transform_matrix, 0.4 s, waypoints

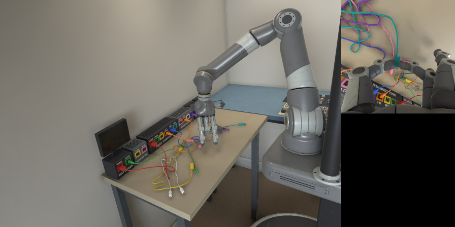R 494 40 55, 4 8 -100, -72 69 3, 8, tips 0 -20 160, 30 99 175, 0 12 160, -30 96 176. Base. Camera -143 940 653, 63 -67 -40, -76 -64 -13
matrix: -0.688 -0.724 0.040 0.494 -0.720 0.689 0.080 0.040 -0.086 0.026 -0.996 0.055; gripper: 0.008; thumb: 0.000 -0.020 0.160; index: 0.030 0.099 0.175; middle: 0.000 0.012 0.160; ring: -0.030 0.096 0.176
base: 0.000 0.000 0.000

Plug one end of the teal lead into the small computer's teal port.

matrix: -0.419 -0.908 0.008 0.440 -0.905 0.418 0.080 0.034 -0.076 0.026 -0.997 0.030; gripper: 0.000; thumb: 0.000 -0.003 0.148; index: 0.030 0.095 0.176; middle: 0.000 -0.009 0.146; ring: -0.030 0.095 0.176
